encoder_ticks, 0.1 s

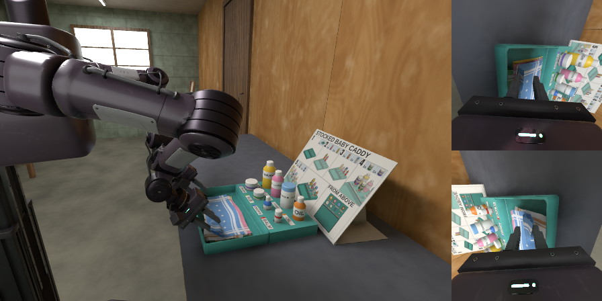R joints 78 30 -124 117 -64 -73 99, 424 -149 58, 71 -13 -69, -68 13 -72, 26. L joints 88 20 -136 113 -24 -62 60, 460 47 58, 71 -14 -69, 68 -13 73, 26. Torso joints 764. Base. Camera 195 -695 493, 42 85 -32, 90 -44 1
2931,2392,634,3385,1319,1212,3173,26,3055,2272,500,3332,1778,1345,2735,26,764,0,0,2048

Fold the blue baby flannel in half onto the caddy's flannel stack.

2925,2395,642,3387,1310,1208,3175,26,3054,2274,502,3336,1774,1342,2736,26,764,0,0,2048
